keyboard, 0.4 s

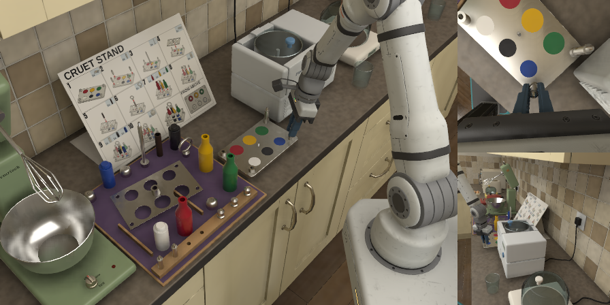R 194 962 1063, -20 98 -3, -13 1 99, 13. Base. Camera 1011, 1 70 71, 100 -1 0

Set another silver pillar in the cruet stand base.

> z15
